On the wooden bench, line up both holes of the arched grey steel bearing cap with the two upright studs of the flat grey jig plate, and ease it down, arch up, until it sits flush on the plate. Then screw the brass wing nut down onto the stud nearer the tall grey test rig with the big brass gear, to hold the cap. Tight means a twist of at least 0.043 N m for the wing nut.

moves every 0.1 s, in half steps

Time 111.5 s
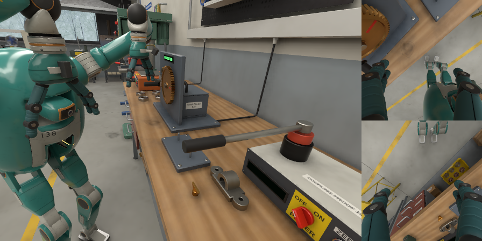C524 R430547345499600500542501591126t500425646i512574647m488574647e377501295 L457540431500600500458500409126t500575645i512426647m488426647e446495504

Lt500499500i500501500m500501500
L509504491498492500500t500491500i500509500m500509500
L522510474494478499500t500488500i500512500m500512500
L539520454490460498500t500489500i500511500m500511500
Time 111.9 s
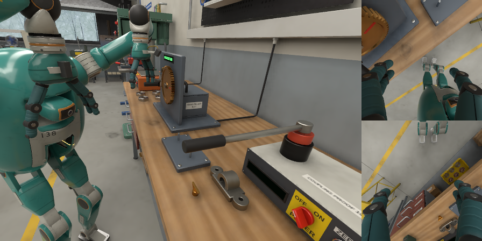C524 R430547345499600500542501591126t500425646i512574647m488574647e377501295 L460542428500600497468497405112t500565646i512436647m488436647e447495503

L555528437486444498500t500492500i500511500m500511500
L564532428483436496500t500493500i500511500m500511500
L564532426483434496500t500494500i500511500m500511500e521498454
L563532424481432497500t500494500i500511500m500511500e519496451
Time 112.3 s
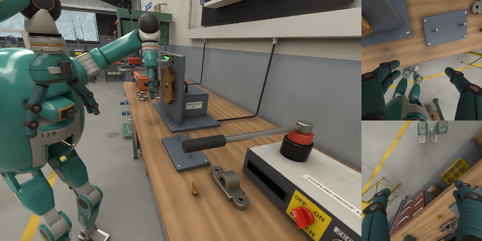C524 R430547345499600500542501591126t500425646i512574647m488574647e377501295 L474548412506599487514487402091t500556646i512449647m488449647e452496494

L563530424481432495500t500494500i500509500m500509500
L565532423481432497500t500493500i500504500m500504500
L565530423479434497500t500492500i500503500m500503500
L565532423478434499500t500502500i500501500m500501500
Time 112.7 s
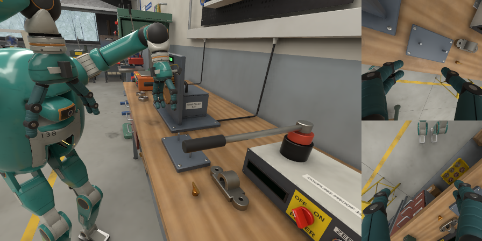C524 R430547345499600500542501591126t500425646i512574647m488574647e377501295 L488555396516597479559474423076t500548646i512455647m488455647e457497481

L565532421476436502500t500495500i500508500m500508500
L565532421475436506500t500498500i500501500m500501500
L565534423473438508500t500495500e513520439
L565534425471438508500t500496499i500501499m500501499e509520438
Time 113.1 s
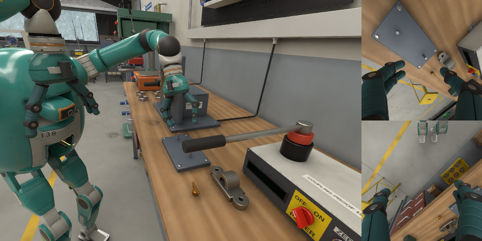C524 R430547345499600500542501591126t500425646i512574647m488574647e377501295 L502562379523593471587467464072t500546646i512458647m488458647e461501467

L565530423469438509500t500489499i500509499m500509499
L563534424469438509500t500498500i500501500m500501500
L563532424467438509500t500502500i500496500m500496500
L564532426469440509500
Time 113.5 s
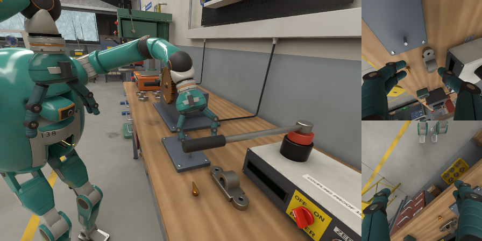C524 R430547345499600500542501591126t500425646i512574647m488574647e377501295 L517569363532587463595472514067t500543646i512459646m488459646e463508452

L560530428471444508500t500502500
L550524440475452506500i500499500
L534518458482466503500
L519508479490482502500
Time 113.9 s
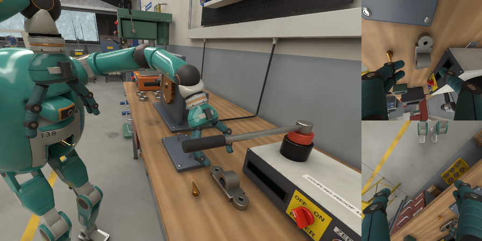C524 R430547345499600500542501591126t500425646i512574647m488574647e377501295 L526574352540583461587480546070t500544646i512457646m488457646e462516437

L507504493
hold
hold
hold
L502500498t500499500i500501500m500501500
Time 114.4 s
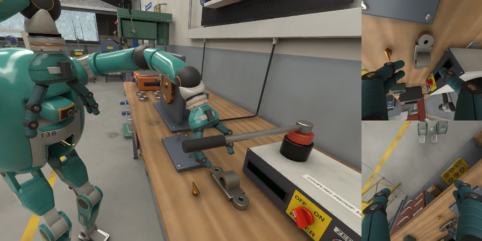C524 R430547345499600500542501591126t500425646i512574647m488574647e377501295 L527574351540583461586481547070t500544646i512457646m488457646e461517436

L505506495498502498500t500495500i500505500m500505500
L511516492498504498500
L516524487498506498500t500495500i500505500m500505500
L520530483498506498500t500495500i500505500m500505500
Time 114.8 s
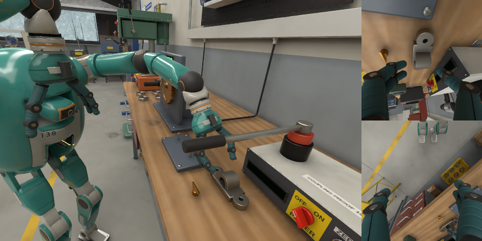C524 R430547345499600500542501591126t500425646i512574647m488574647e377501295 L529578349540582458587481545060t500539646i512462646m488462646e461521434

L519532481t500499500i500501500m500501500
L517532481t500493499i500506500m500506500
L512526486t500498500i500502500m500503500
L509520491t500493499i500505500m500505500
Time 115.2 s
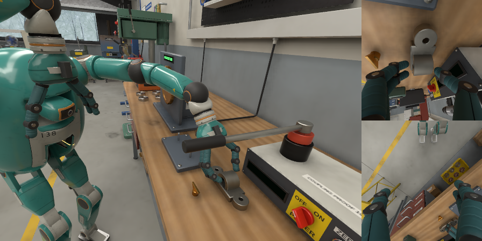C524 R430547345499600500542501591126t500425646i512574647m488574647e377501295 L533584346539581457588480544051t500534645i512466646m488466646e458530425

Lt500501500i500500501m500500501
Li500499500m500499500
Li500499500
L500500500
Lt500496500i500505500m500504500
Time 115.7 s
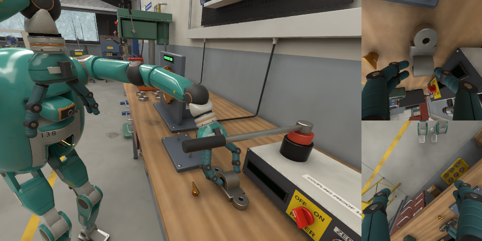C524 R430547345499600500542501591126t500425646i512574647m488574647e377501295 L533585345540581457588480544052t500535645i512466647m488466646e457532423

Lm500505500
Lt500495500i500505500
Lt500495500i500505500m500505500
Lt500501500i500505500m500505500
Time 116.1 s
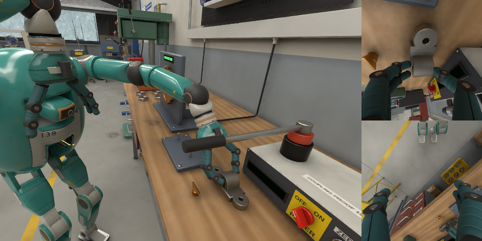C524 R430547345499600500542501591126t500425646i512574647m488574647e377501295 L533585346540581457588480544042t500531645i512472647m488471647e457532423

Li500505500m500505500
Li500505500m500505500
Li500500499m500505500
Li500501500m500501500
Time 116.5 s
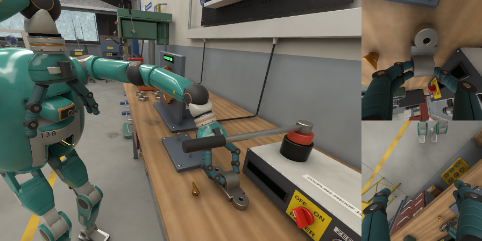C524 R430547345499600500542501591126t500425646i512574647m488574647e377501295 L533585345540581457588480544039t500532645i512476647m488476647e457531423

Lt500490498i500508498m500506498
Lt500480494i500516495m500514495
Lt500473491i500521493m500520493
Lt500475491
Lt500475491i500521493m500520493
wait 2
L500494502
L500484502
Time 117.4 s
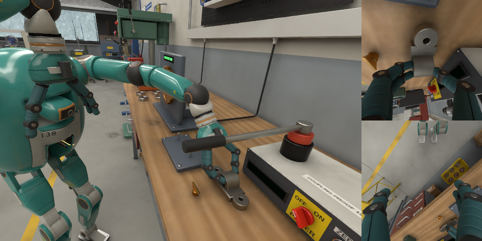C524 R430547345499600500542501591126t500425646i512574647m488574647e377501295 L533585345539581457588481544036t500530645i512477646m488477646e457531423

L500468502
L498448500
L491430509
L479424521498500500500
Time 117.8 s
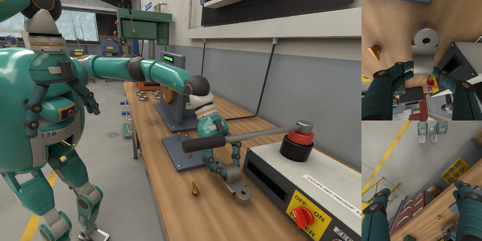C524 R431547345499600500542501591126t500425646i512574647m488574647e377501295 L532577346539582458588481544035t500529645i512477646m488477646e458526426

L472434543498500502500
L462452556499500504500
L455470565497498507500
L450476570497498507500
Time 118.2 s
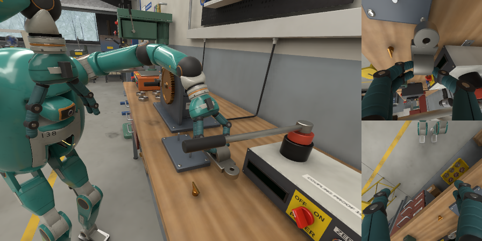C524 R431547345499600500542501591126t500425646i512574647m488574647e377501295 L525567357537582457588484545035t500529645i512477646m488477646e463512445

L449482575497500507500
L449486575497500507500e496458594
L449488575499500506500
L446492571499500506500
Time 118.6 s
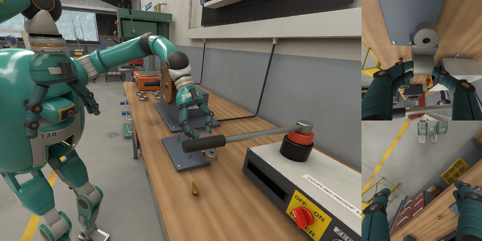C524 R431547345499600500542501591126t500425646i512574647m488574647e378502295 L514566373534583456588489546035t500529645i512477646m488477646e463504465

L449494564497500505500
L454500558499500504500
L468500541499500504500
L479498523
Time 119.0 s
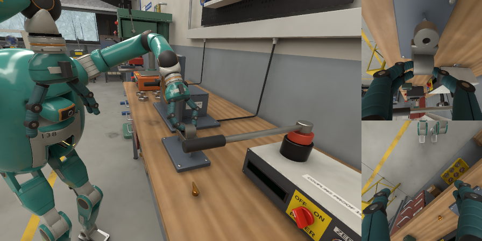C524 R430547345499600500542501591126t500425646i512574647m488574647e377502295 L504567385531583455588492547035t500529645i512477646m488477646e460502480

L489498510
hold
hold
hold
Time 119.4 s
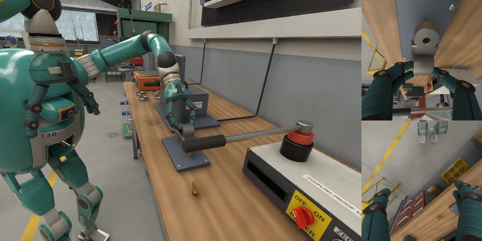C524 R431547345499600500542501591126t500425646i512574647m488574647e378502295 L503567386531584454588493546035t500529645i512477646m488477646e460502481

hold
L498492502500500500500
hold
Le495486495
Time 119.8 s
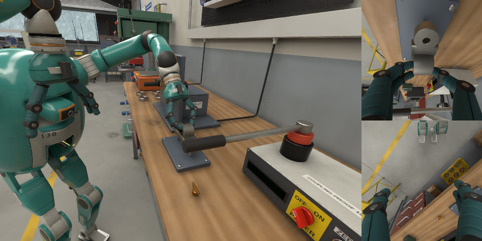C524 R431547345499600500542501591126t500425646i512574647m488574647e378502295 L503567386530584455588493546035t500529645i512477646m488477646e460502481

L498494500e490472487
Le486464486
L496494501e486466486
Le485466484
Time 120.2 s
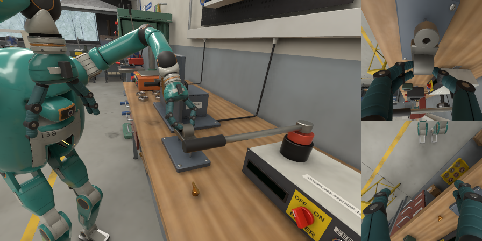C524 R431547345499600500542501591126t500425646i512574647m488574647e377501295 L503567386531584455588493546035t500529645i512477646m488477646e457495478

Le486470486
hold
hold
hold
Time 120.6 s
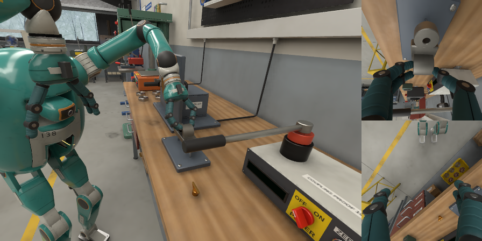C524 R431547345499600500542501591126t500425646i512574647m488574647e377501295 L503567386531584455588493547035t500529645i512477646m488477646e456492476

hold
hold
L497498505496506499500
L495500509491510497500
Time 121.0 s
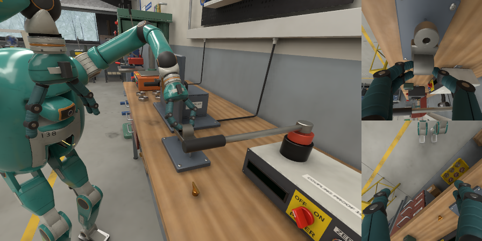C524 R430547345499600500542501591126t500425646i512574647m488574647e377501295 L503568386530583452589493544035t500529645i512477646m488477646e456493478

L496502511487510496500
L495500509487510496500
L495498505
hold
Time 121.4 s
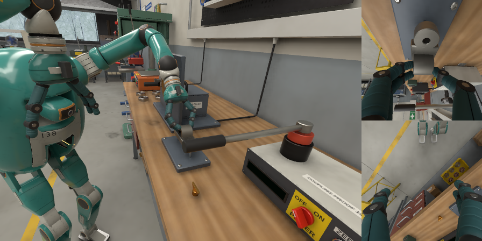C524 R431547345499600500542501591126t500425646i512574647m488574647e377501295 L502569387528579446592494540035t500529645i512477646m488477646e456495483

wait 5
L498492500
hold
hold
hold
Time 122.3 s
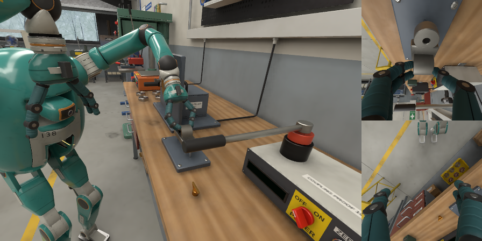C524 R431547345499600500542501591126t500425646i512574647m488574647e377501295 L502569387528579446592494540035t500529645i512477646m488477646e456495483

L496496503498502498500
L494500503
L496504503496500499500
L498504502498500498500t500476492i500521492m500519494
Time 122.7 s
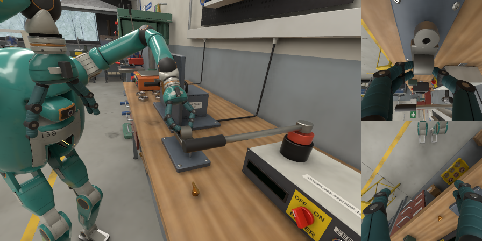C524 R431547345499600500542501591126t500425646i512574647m488574647e377501295 L502570387529578444592494539035t500529645i512477646m488477646e456496483

L498504502
L498504500
L498504500
L498504500e499496494
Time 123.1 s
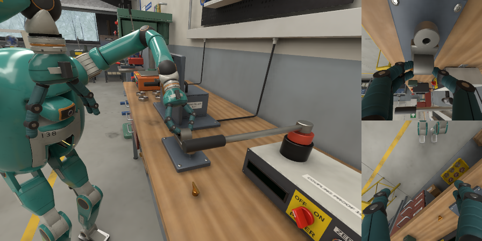C524 R431547345499600500542501591126t500425646i512574647m488574647e377501295 L502573387529578444592494539035t500529645i512477646m488477647e457496482

L498504502
L496504501
L498504500
L498506500
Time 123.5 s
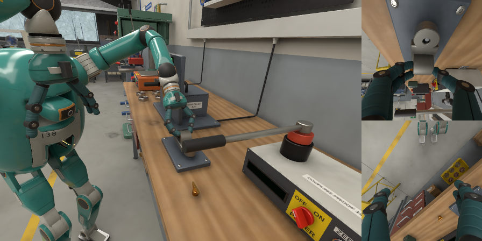C524 R431547345499600500542501591126t500425646i512574647m488574647e377501295 L502575387529578444592494539035t500529645i512477646m488477647e457496482

L498504502
L498504502
L498504502
L498504500
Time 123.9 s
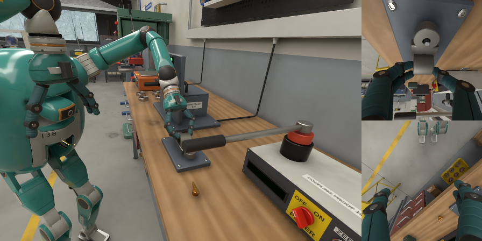C524 R431547345499600500542501591126t500425646i512574647m488574647e377501295 L502577387529578444592494539035t500529645i512477646m488477647e458497481

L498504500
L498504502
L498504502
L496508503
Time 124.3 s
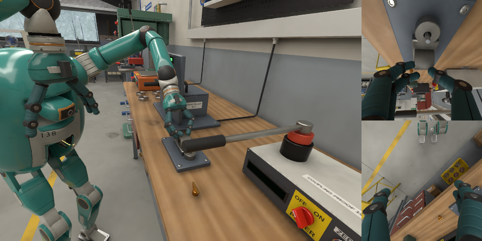C524 R430547345499600500542501591126t500425646i512574647m488574647e377501295 L502576387530577443592493539018t500521643i512479646m488492642e457497481

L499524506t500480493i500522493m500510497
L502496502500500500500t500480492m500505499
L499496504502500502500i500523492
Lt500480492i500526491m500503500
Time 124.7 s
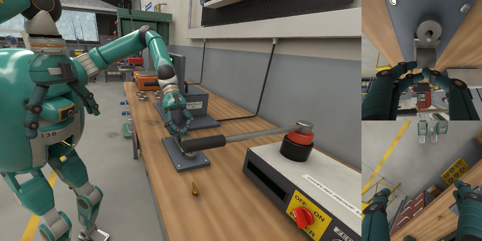C524 R430547345499600500542501591126t500425646i512574647m488574647e378502295 L501576386529577443592494539000t500506638i512485645m488498640e457497481

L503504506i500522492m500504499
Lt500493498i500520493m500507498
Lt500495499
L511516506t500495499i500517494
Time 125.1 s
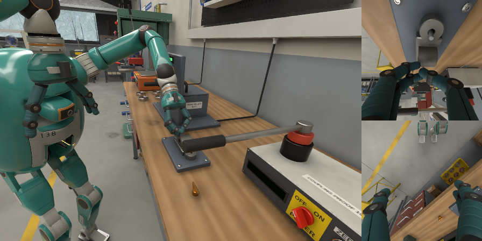C524 R430547345499600500542501591126t500425646i512574647m488574647e377501295 L500575386529577443592494539000t500503638i512490644m488498642e457497481

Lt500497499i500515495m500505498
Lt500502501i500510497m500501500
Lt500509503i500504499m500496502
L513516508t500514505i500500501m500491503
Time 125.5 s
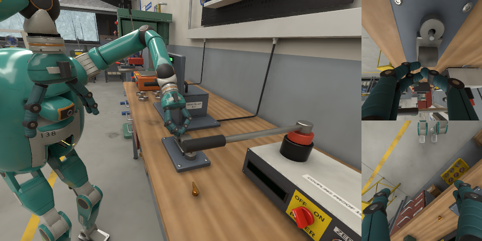C524 R430547345499600500542501591126t500425646i512574647m488574647e377501295 L500575386529576442592494539000t500508641i512489644m488496643e457497481

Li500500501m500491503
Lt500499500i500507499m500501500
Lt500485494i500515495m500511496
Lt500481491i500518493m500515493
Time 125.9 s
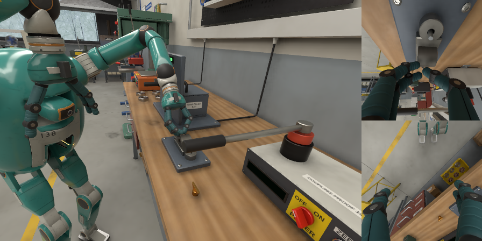C524 R430547345499600500542501591126t500425646i512574647m488574647e377501295 L500575386529576442592494539000t500506640i512489645m488497643e457497481

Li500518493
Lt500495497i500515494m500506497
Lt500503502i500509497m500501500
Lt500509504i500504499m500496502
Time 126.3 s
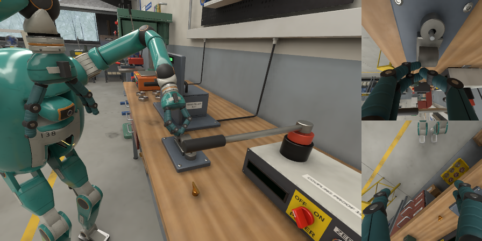C524 R430547345499600500542501591126t500425646i512574647m488574647e377501295 L500575386529576442592494539000t500505639i512490644m488497643e457497481

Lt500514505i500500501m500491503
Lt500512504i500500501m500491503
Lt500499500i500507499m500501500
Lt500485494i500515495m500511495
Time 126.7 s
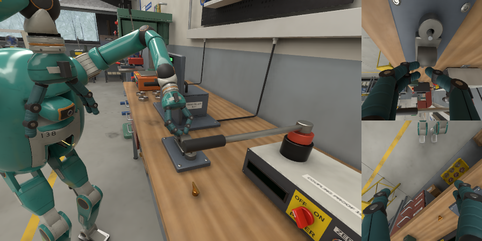C524 R430547345499600500542501591126t500425646i512574647m488574647e377501295 L501574386529576443592494539006t500513643i512488645m488492645e457497481

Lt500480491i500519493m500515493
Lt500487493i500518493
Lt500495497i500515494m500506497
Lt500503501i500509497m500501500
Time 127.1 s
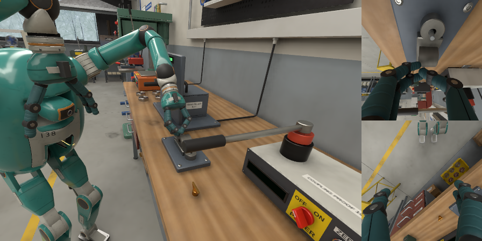C524 R430547345499600500542501591126t500425646i512574647m488574647e377501295 L500575386529576442592494539000t500503639i512491644m488497642e457497481

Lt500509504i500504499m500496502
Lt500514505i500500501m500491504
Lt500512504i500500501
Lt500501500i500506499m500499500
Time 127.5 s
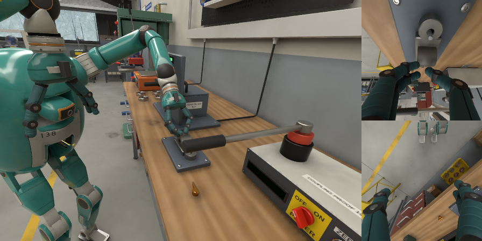C524 R430547345499600500542501591126t500425646i512574647m488574647e377501295 L501574386529576443592494539010t500516643i512488645m488490646e457497481

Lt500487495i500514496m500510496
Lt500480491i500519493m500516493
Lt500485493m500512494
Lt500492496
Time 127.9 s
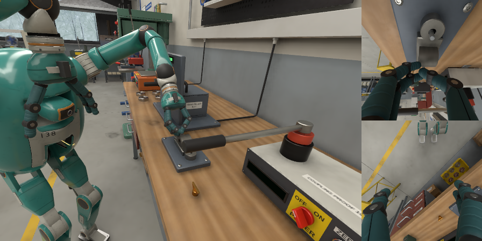C524 R430547345499600500542501591126t500425646i512574647m488574647e377501295 L500575386529577442592494539000t500502638i512491645m488498642e457497481

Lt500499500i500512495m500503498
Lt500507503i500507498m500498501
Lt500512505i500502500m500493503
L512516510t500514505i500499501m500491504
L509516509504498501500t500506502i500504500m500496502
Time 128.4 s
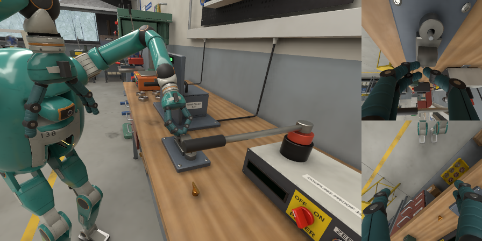C524 R430547345499600500542501591126t500425646i512574647m488574647e377501295 L501574386529576442592494539006t500513643i512488645m488492645e457497482

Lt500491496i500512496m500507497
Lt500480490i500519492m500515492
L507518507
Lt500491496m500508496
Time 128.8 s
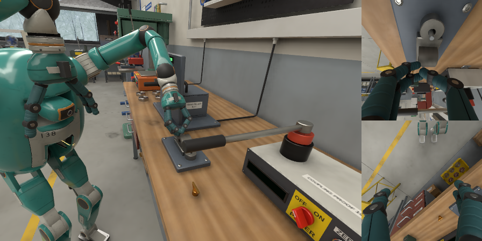C524 R430547345499600500542501591126t500425646i512574647m488574647e377501295 L500575386529577443592495539000t500502638i512490645m488498642e457497481

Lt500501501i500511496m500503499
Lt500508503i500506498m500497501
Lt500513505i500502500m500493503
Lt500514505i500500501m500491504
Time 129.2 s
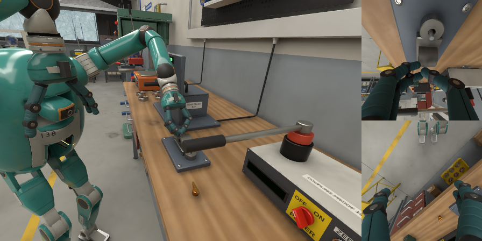C524 R430547345499600500542501591126t500425646i512574647m488574647e377501295 L501574386529577443592494539000t500509641i512489645m488495643e457497481

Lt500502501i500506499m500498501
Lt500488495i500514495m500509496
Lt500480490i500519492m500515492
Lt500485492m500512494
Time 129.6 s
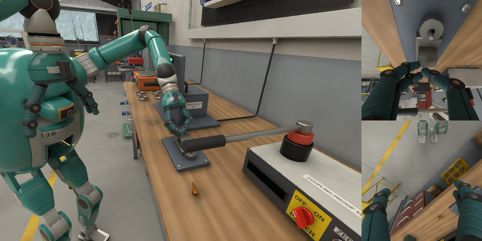C524 R430547345499600500542501591126t500425646i512574647m488574647e377501295 L500574386529577443592494539000t500505639i512490645m488498642e457497481

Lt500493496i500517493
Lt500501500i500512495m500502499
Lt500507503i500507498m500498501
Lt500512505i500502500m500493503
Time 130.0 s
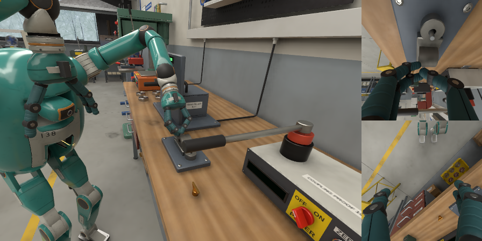C524 R430547345499600500542501591126t500425646i512574647m488574647e377501295 L500575386529577443592495539000t500506639i512490645m488497642e457497481

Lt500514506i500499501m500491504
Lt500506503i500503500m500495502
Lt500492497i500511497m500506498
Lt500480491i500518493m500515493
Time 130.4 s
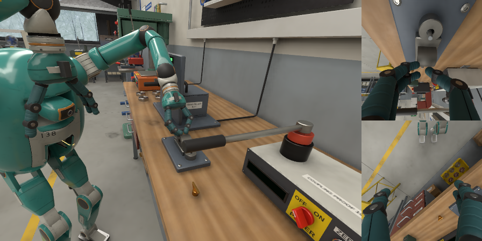C524 R430547345499600500542501591126t500425646i512574647m488574647e377501295 L501574386529577443592494539007t500513643i512488645m488492645e457497481

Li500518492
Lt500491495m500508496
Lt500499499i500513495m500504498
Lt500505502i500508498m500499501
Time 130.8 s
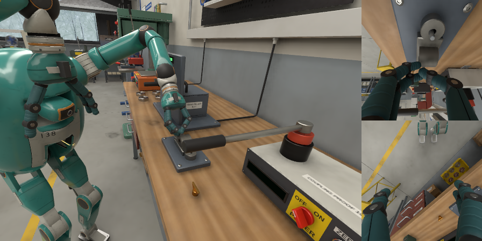C524 R430547345499600500542501591126t500425646i512574647m488574647e377501295 L500575386529577443592495539000t500503639i512491645m488498642e457497481

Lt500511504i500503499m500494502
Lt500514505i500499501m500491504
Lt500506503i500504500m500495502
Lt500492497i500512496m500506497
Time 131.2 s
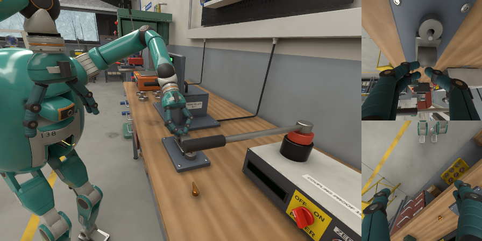C524 R430547345499600500542501591126t500425646i512574647m488574647e377501295 L501574386529577443592494539009t500515643i512488645m488491645e457497481

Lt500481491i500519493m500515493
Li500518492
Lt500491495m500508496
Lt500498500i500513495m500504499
